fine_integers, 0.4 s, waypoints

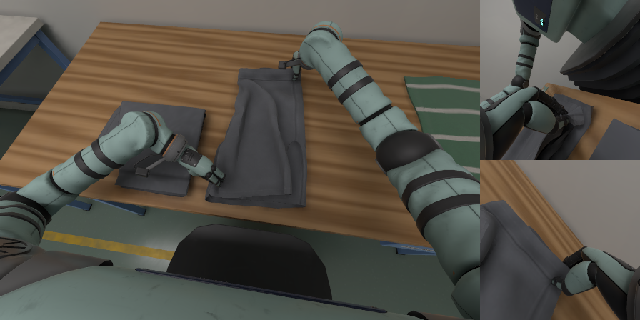R 681 -82 834, 0 0 -100, 100 9 0, 0, tips 12 38 102, 18 48 105, 3 47 104. L 298 106 830, -10 -36 -93, 24 90 -37, 0, tips 14 -38 103, 18 -49 106, 4 -44 104. Base. Head 8 55. Camera 152 11 1301, 41 8 -91, 14 -99 -2
68057,-8233,83414,21194,23177,-15,0,1201,3779,10222,1808,4753,10510,332,4747,10449,29816,10649,83001,-4034,-30090,5773,0,1399,-3789,10260,1797,-4890,10614,381,-4439,10402,0,0,0,1405,9616

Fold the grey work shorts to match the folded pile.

68049,-10422,83330,21196,23182,-16,0,1708,6179,8824,1627,2831,9571,409,3957,10009,29805,10644,82997,-4035,-30090,5776,0,1658,-6230,8838,1614,-2486,9409,414,-3708,9970,3,18,0,1411,9614
